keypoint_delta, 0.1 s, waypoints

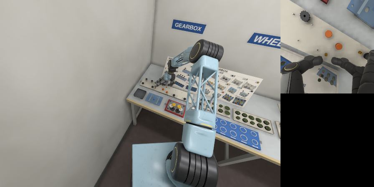R 291 896 837, -4 100 -1, -100 -4 1, 23, tips 0 -25 158, 30 125 157, 0 22 160, -30 118 162. Base. Camera 931, 0 78 63, 100 0 0

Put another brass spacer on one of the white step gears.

R500502499496500502505501501t500500500i500500499m500500500r500505496 B500500499
